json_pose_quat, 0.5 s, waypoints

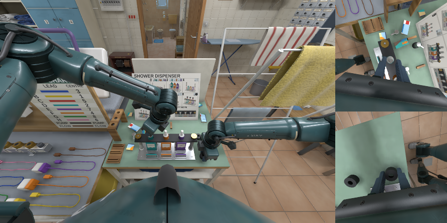R 365 -181 21, 1 0 -100, -100 1 -1, 32. L 407 74 171, 20 35 -92, 87 -50 0, 26. Base. Head 0 44. Camera 112 0 565, 72 0 -69, 0 -100 0
{"right": {"position": [0.365, -0.181, 0.021], "rotation": [0.002, -0.705, 0.710, -0.002], "gripper": 0.032}, "left": {"position": [0.407, 0.074, 0.171], "rotation": [0.102, -0.848, -0.489, -0.178], "gripper": 0.026}, "base": [0.000, 0.000, 0.000], "head": [-0.002, 0.760]}

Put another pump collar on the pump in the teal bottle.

{"right": {"position": [0.367, -0.178, 0.087], "rotation": [0.003, -0.808, 0.590, -0.001], "gripper": 0.023}, "left": {"position": [0.474, 0.084, 0.177], "rotation": [0.085, -0.923, -0.360, -0.104], "gripper": 0.037}}
